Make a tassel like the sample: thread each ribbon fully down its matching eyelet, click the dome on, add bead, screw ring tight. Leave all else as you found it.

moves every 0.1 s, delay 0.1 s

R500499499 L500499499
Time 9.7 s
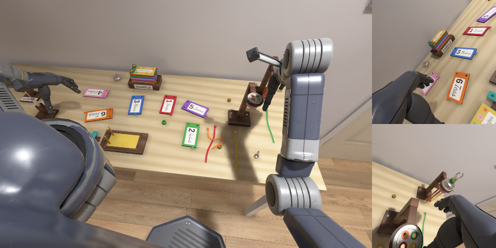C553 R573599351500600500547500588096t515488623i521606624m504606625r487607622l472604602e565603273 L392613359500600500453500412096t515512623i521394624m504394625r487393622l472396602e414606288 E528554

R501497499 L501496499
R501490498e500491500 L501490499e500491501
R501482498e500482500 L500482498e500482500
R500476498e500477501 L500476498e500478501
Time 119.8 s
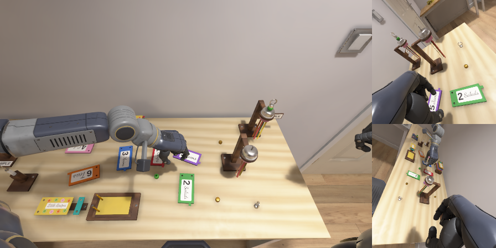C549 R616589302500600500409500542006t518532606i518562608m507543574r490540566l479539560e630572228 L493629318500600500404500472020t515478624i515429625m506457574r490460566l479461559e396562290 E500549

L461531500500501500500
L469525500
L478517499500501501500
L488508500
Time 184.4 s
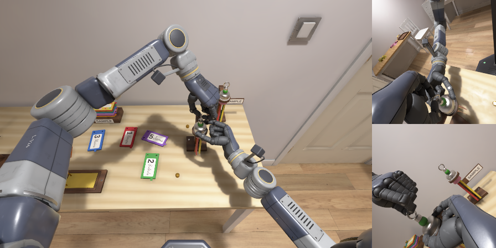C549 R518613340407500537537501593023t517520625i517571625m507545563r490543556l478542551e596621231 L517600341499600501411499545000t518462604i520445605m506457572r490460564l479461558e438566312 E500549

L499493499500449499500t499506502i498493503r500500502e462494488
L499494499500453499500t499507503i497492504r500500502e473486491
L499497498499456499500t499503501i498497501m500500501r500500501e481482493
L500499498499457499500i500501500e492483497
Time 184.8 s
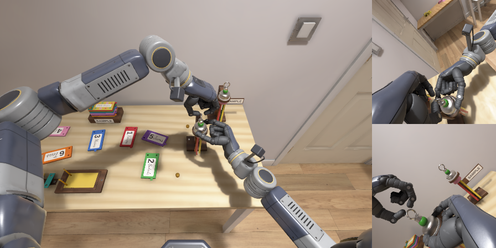C549 R518613340407500537537501593023t516520625i517571625m507545563r490543556l478542551e597621231 L516597341499600500404500472004t518467607i518439609m506457574r490460566l478461560e422563308 E500549

L499500499500456500500t500499500
L499499499500455500500i500501499
L500499499500454499500
L500500498500452500500
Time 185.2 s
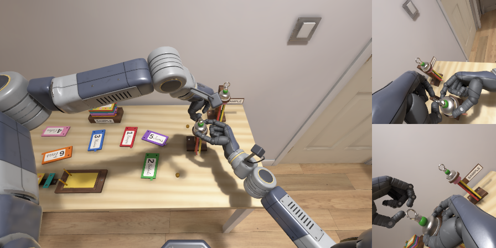C549 R518613340407500537537501593023t516520625i517571625m507545563r490543556l478542551e597621231 L516597341500600500443500418003t517466607i518440608m506457574r490460566l478461560e421555308 E500549

L500500498500448500500
L500499499500445500500e551488511
L500501499500446500500e553488507
L500503497499449500500e550481502
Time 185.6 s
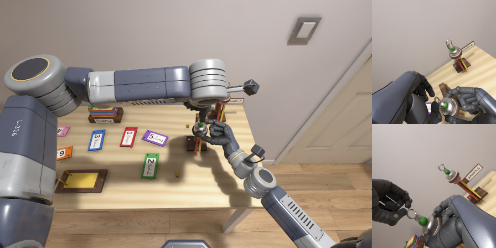C549 R518613340407500537537501593023t516520625i517571625m507545563r490543556l478542551e597621231 L516597341501600500519500402003t517466607i518440608m506457574r490460566l478461560e439549313 E500549

L499506497499453501500e546473496
L499510498499458501500t501498501i501504500e542475493
L500513498499465500500i501505500e534485493
L499515499499473500500i500505500e525492494
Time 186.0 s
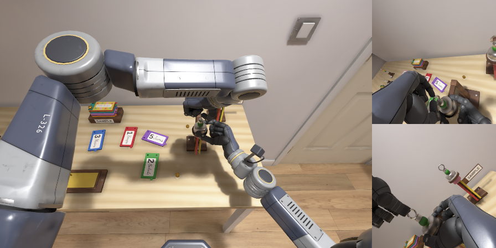C549 R518613340407500537537501593023t517520625i517572625m507545563r490543556l478542551e596621232 L516599340500600501576500435000t516462602i519442608m506457574r490460566l478461560e458539312 E500549

L498514500499485500500t502504504i500502499e514499497
L497512501498495500500t502503505i501504498m500500498r500500498l501500498
L497511501
Lt500498500i500504498m500500497r500500497l501500498
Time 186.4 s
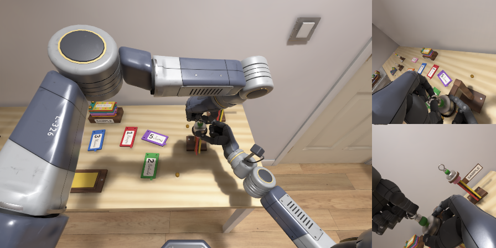C549 R517613340407500537537501593023t517520625i517571625m507545563r490543556l478542551e596621232 L515602340500600501587501451000t518464605i519445607m506457573r490460565l479461559e465536310 E500549

Lt500496499i500504499m500500498r500499498l500499498
Lt500495499i500504499m500500498r500499498
Lt501495498i501505498m500500498r500499498l500499498
L501499498t500494498i501506497m500500497r500500497l500500498
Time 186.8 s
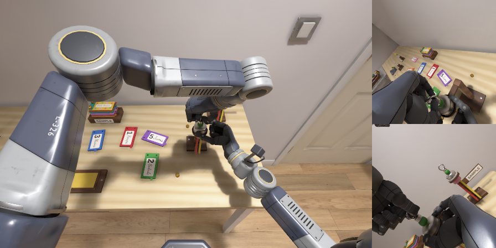C549 R518613340407500537537501593023t517520625i517571625m507545563r490543556l478542551e596621231 L516602340500600500587500451000t518462605i519447607m506457570r490459562l479460557e465537310 E500549

Lt500495498m500500497l500500498
Lt500494498i501507497m500500497r500500497l500499498
L500500499t501494497i502508496m500500497l501499498
Lt501493497i502509495r500499498l500499498
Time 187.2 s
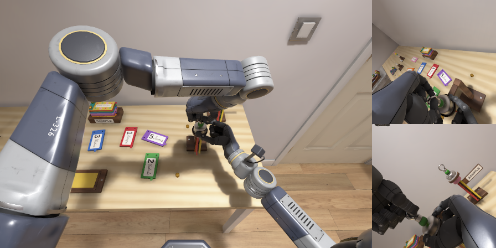C549 R518613340407500537537501593023t517520625i517571625m507545563r490543556l478542551e596621231 L516602340500600500587500451000t518460605i519447608m506457566r490459559l478459554e465537310 E500549

Lt501492496i502510494m500499498
Li499512492r500499499
Lt501492496i501513492m500499500
Lt502491495i503513491
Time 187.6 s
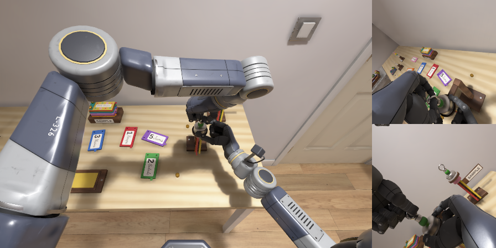C549 R518613340407500537537501593023t517520625i517571625m507545563r490543556l478542551e596621231 L516602340500600500587500451000t518459605i519447609m506456564r490458557l478459552e465537310 E500549

Lt502490495
L500501499500504500500t502490494i503514490
L499501499500515500500
L499501499500527500500t502489494i503515489m500500499
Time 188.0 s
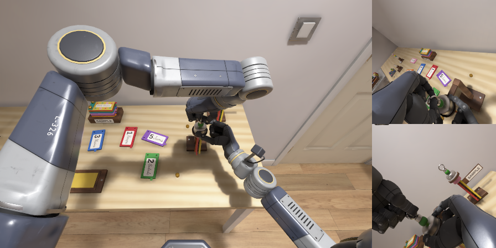C549 R518613340407500537537501593023t517520625i517571625m507545563r490543556l478542551e596621231 L516602340500600500584500446000t517459605i519447609m506455564r490458557l478459552e465537310 E500549

L500501500500539500500t502488494r499499499l500500499e470489500
L500501500500549500500i503516488e460486498
L500501499500554500500
L501501499499556500500e443510498
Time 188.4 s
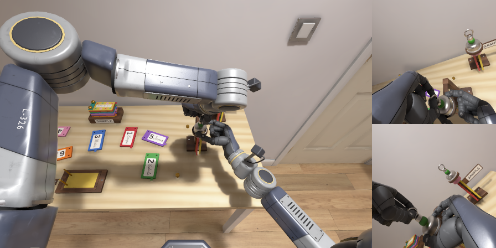C549 R518613340407500537537501593023t517520625i517571625m507545563r490543556l478542551e596621231 L516603340500600500535500406000t518458604i519447609m507455563r489457557l478459551e452532310 E500549

L501501500499556500500
L500501500500553499500e449516492
L500501499500547499500
L501501498500541499500
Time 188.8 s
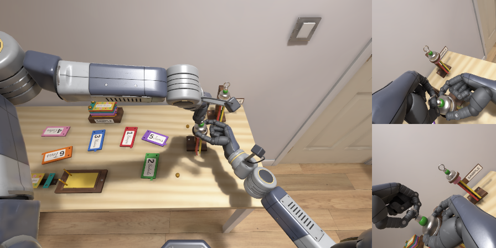C549 R518613340407500537537501593023t517520625i517571625m507545563r490543556l478542551e597621231 L516603341500600500456499410000t518458604i519447609m507455563r489457557l478459551e429537308 E500549

L501501499500539500500i503517487m500500499r500500499
L500501500500539500500e485524498
L500501499500538500500
L500500499500539500500e501546505
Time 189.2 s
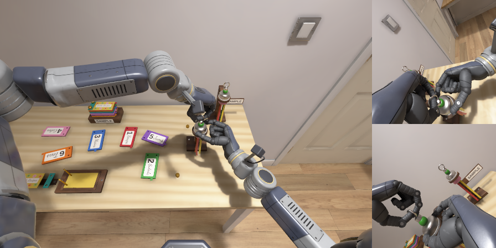C549 R518613340407500537537501593023t517520625i517571625m507545563r490543556l478542551e596621231 L517602341500600500413500451000t518458604i519447609m507455563r490457556l478459551e419546306 E500549

L500500500500542500500e515560508
L500501500500545500500t502491495i503514488e528550509
L500501499500547501500t501496498i501506495
L500501499501549501500t500501500i500499500
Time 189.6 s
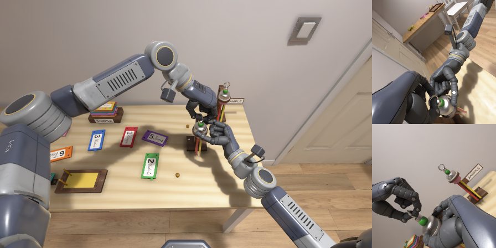C549 R518613340407500537537501593023t517520625i517571625m507545563r490543556l478542551e597621231 L517602340500600499401500514000t518458604i519447609m507455563r490457556l478459551e425567309 E500549

L500501499501547500500t500502500i500498500
L500500499500543500500t500504501i500497501e545488509
L500500499500536501500t499505501i500496500
L500500499501527501500t498508502i499493499m500501504r500501504l500500501
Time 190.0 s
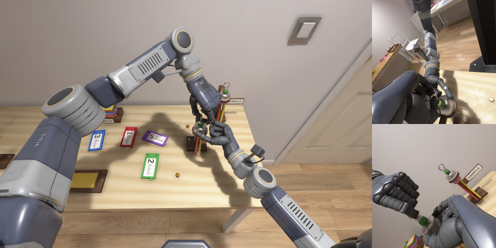C549 R518613340407500537537501593023t517520625i517572625m507545563r490543556l478542551e596621231 L517602340501600499432501574000t519460604i519444609m507455563r490457556l478459551e443566314 E500549

L499498500501508501500t498510502m500502507l501502505
L499495501501485501500t498510503i500497499m500501509r501503504l501501504
L499493502501467501500t498508502i500500499r500501505e464504496
L498490501501456500500i500501500m500499504r500501505l501502503e454502494
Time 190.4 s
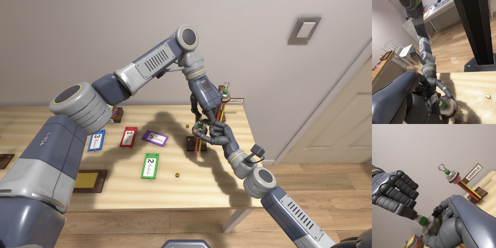C549 R517613340407500537537501593023t517520625i517571625m507545563r490543556l478542551e596621231 L517601340500600499431500573007t518470606i518438608m507457571r490460561l478460555e447565314 E500549

L498490500501449500500t500496499i500501500r500500504l501502503e451502490
L498492500501447500500t500494500i500501500m500500502e455497488
L498494500500450499500r500500501l500500501e463492488
L499496499500453499500l500499501e472484490
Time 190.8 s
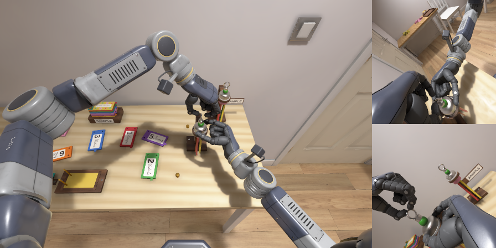C549 R518613340407500537537501593023t517520625i517571625m507545563r490543556l478542551e597621231 L517598341499600500400499505005t517468607i518439608m507457574r490460565l479462558e427565310 E500549

L499498499500455500500
L499499499500457500500
L499499498500458499500l500500501e503484501
L499499498500457499500
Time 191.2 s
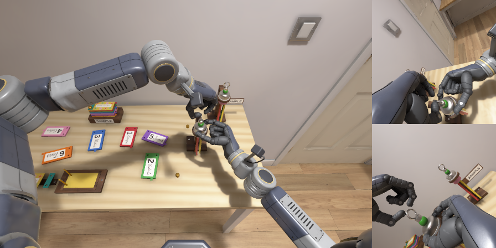C549 R518613340407500537537501593023t517520625i517572625m507545563r490543556l478542551e596621231 L516597341499600500419500441003t517466607i518439608m507457574r490460566l479461559e419556307 E500549

L499499499500455500500
L500499499500452500500e533481511
L500500499500448499500e543481511
L500500499500445500500
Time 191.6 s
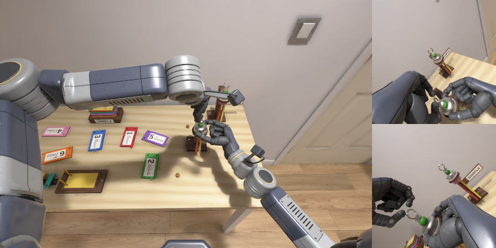C549 R518613340407500537537501593023t516520625i517571625m507545563r490543556l478542551e596622231 L516598340500600500477500403003t517466607i518439608m507457574r490460566l478461560e428550310 E500549

L500499498500446500500
L500500497499449501500e551487502
L499502497499453501500e546472495
L499501498500458500500t500496500i500504500e540473492
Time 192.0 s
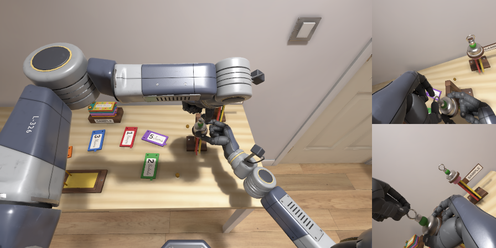C549 R518613340407500537537501593023t516520625i517571625m507545563r490543556l478542551e596621231 L516597340500600500553500415003t517466607i518439608m507457574r490460566l478461560e450544313 E500549

L499504498500465500500i500505500e532482492
L499506498500476500500i500505500e523493495
L500508499500497500500t501498500i501505500e505497498
L499509500499519500500i500500499
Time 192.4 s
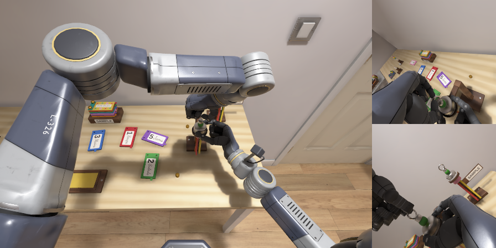C549 R517613340407500537537501593023t516520625i517571625m507545563r490543556l478542551e596621231 L516600340500600501584500446000t517463607i518444608m507457574r490460566l478461560e464536310 E500549

L498508500499536500500t501498497i501505497m500500499r500500499l501500499
L499505500500546500500t501492494i502510494m500500497r500500497l501500497
L500502501500552499500t501489493i502512494
L501501500500556499500t501490494i502511495m500500497r500500497l501500497
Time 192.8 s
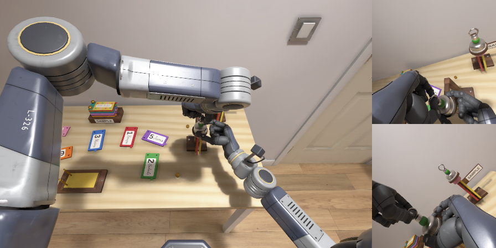C549 R518613340407500537537501593023t517520625i517571625m507545563r490543556l478542551e596621231 L516602340500600500541500409000t519460604i520448605m507457572r490460564l479461558e453534311 E500549

L501501499500556500500t501489493i502511494m500500497r500500497l501500497e446503493
L501501499500554500500t501488493i502512494m500500497
L501501499500548500500m500500497r500500497l500500498e458513491
L500501499500542499500m500500497l500500498
